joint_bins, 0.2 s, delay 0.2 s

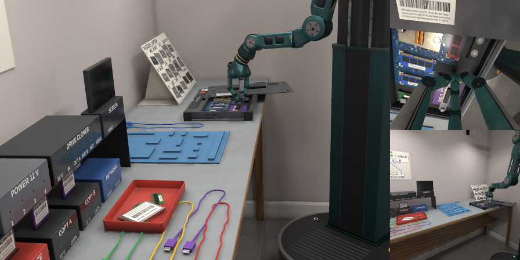R joints 74 6 78 9 -45 165, 197 -373 48, 0 0 -100, -44 90 0, 0, tips 0 -7 152, 6 3 154, -4 2 151. Torso joints 844. Base. Camera 1638 1096 602, -60 -74 -31, -76 64 -6

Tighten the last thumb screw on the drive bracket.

129 124 144 128 117 129 26 128 128 128 128 128 128 128 128 128 128 128 128 128
